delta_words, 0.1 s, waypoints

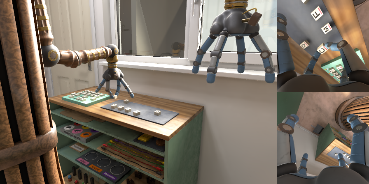R 274 99 577, 0 100 0, -69 0 73, 195, tips 0 -110 179, 109 0 179, 0 109 179, -109 0 179. L -163 344 1188, 0 100 0, -46 0 -89, 29, tips 0 23 179, 136 0 165, 0 -25 179, -140 0 163. Base. Camera 419, 0 26 96, 100 1 0

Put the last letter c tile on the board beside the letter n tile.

R right 0 tipaway 0 L left 106 up 2 away 58 ccw 1 close 15t500497499i500500500m500504499r500500500 B500500500
